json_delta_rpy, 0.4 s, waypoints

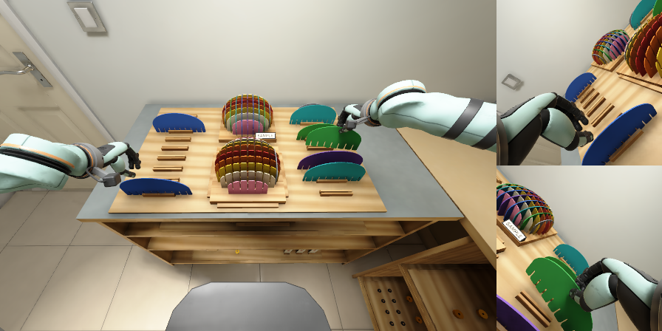R 570 -289 1001, 12 0 -99, 99 1 12, 0, tips 15 37 101, 18 47 103, 4 45 101. L 418 293 1003, 12 0 -99, -99 0 -12, 9, tips 13 -24 105, 19 -46 104, 4 -45 101. Base. Head 0 45. Camera 135 0 1370, 62 0 -78, 0 -100 0

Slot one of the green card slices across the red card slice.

{"right": {"position": {"x": -7.0, "y": 29.9, "z": 71.0}, "rotation": {"roll": 0.4, "pitch": 0.4, "yaw": 18.0}, "thumb": {"thumb_x": 1.2, "thumb_y": 13.9, "thumb_z": -7.2}, "index": {"index_x": -0.5, "index_y": -8.2, "index_z": -3.4}, "middle": {"middle_x": -0.2, "middle_y": -5.0, "middle_z": -3.0}}, "left": {"position": {"x": -0.2, "y": 0.2, "z": -0.1}, "grip": 0.10, "thumb": {"thumb_x": -0.1, "thumb_y": -0.1, "thumb_z": 0.0}, "index": {"index_x": -0.1, "index_y": 0.5, "index_z": -0.4}, "middle": {"middle_x": 0.0, "middle_y": -0.2, "middle_z": -0.7}}, "base": {"forward": 0.1, "left": 0.0, "turn_left": 0.0}, "head": {"pan": -0.1, "tilt": -0.1}}
